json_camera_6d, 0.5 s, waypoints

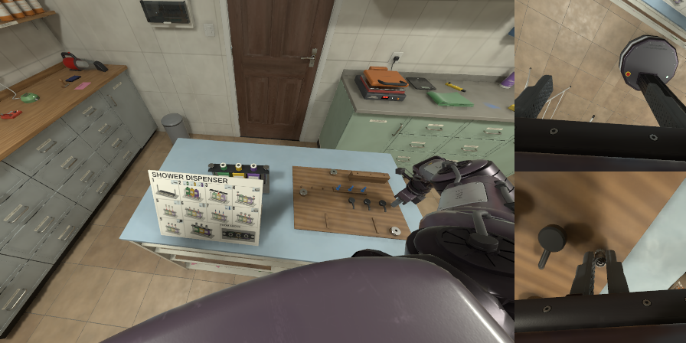R 643 148 795, 0 61 79, 88 -38 30, 13. L -542 150 257, 0 62 79, 95 -24 18, 110. Base. Head -17 52. Camera 753, 0 -61 -79
{"right": {"position": [0.643, 0.148, 0.795], "rotation": [-0.483, -0.691, 0.538, 0.876, -0.382, 0.296], "gripper": 0.013}, "left": {"position": [-0.542, 0.150, 0.257], "rotation": [-0.299, -0.751, 0.588, 0.954, -0.236, 0.184], "gripper": 0.110}, "base": [0.000, 0.000, 0.000], "head": [-0.304, 0.906]}

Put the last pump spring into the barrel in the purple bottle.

{"right": {"position": [0.639, 0.130, 0.774], "rotation": [-0.483, -0.691, 0.538, 0.876, -0.382, 0.296], "gripper": 0.000}, "left": {"position": [-0.542, 0.150, 0.257], "rotation": [-0.299, -0.751, 0.588, 0.954, -0.237, 0.182], "gripper": 0.110}, "base": [0.000, 0.000, 0.000], "head": [-0.301, 0.906]}
